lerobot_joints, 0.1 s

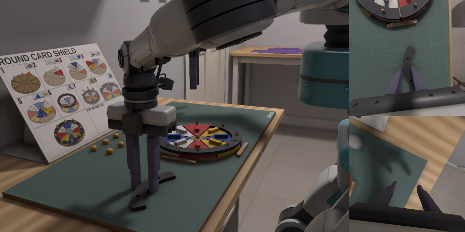R joints 95 43 -107 79 -84 78 19, 539 -291 104, -1 0 -100, 27 -96 0, 71. L joints 72 69 -93 111 -104 74 -46, 394 339 26, 0 0 -100, -100 1 0, 30. Torso joints 308. Base. Camera 66 874 359, 42 -86 -29, -90 -43 -2
{"right_j1.pos": 94.5, "right_j2.pos": 43.4, "right_j3.pos": -106.6, "right_j4.pos": 79.1, "right_j5.pos": -84.0, "right_j6.pos": 77.8, "right_j7.pos": 18.8, "right_grip.pos": 56, "left_j1.pos": 71.9, "left_j2.pos": 68.8, "left_j3.pos": -92.8, "left_j4.pos": 110.6, "left_j5.pos": -103.6, "left_j6.pos": 74.1, "left_j7.pos": -46.4, "left_grip.pos": 24, "t1.pos": 308.3, "forward.pos": 0.0, "left.pos": 0.0, "turn_left.pos": 0.0}

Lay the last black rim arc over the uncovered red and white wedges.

{"right_j1.pos": 94.5, "right_j2.pos": 43.4, "right_j3.pos": -106.6, "right_j4.pos": 79.1, "right_j5.pos": -84.0, "right_j6.pos": 77.8, "right_j7.pos": 18.8, "right_grip.pos": 56, "left_j1.pos": 71.9, "left_j2.pos": 68.8, "left_j3.pos": -92.8, "left_j4.pos": 110.6, "left_j5.pos": -103.5, "left_j6.pos": 74.1, "left_j7.pos": -46.4, "left_grip.pos": 18, "t1.pos": 308.3, "forward.pos": 0.1, "left.pos": 0.0, "turn_left.pos": 0.0}
